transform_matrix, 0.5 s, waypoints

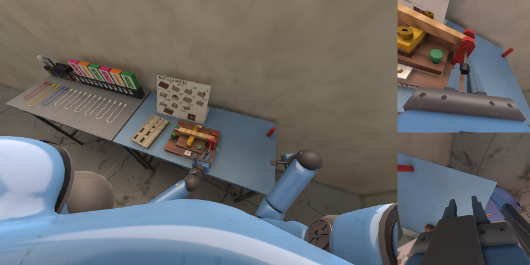R 380 -382 197, 21 -12 -97, -95 -27 -17, 38. L 421 8 121, 87 -27 -41, -17 -95 26, 20. Base. Camera 97 11 870, 53 8 -84, 16 -99 0
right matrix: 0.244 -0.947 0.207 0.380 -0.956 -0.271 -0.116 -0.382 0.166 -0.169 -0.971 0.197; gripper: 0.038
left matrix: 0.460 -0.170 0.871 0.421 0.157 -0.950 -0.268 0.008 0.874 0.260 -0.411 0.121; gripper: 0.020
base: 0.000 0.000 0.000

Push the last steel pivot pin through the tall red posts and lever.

right matrix: 0.244 -0.948 0.206 0.382 -0.956 -0.271 -0.116 -0.382 0.165 -0.169 -0.972 0.196
left matrix: 0.451 -0.170 0.876 0.438 0.161 -0.950 -0.268 0.005 0.878 0.262 -0.401 0.121; gripper: 0.000
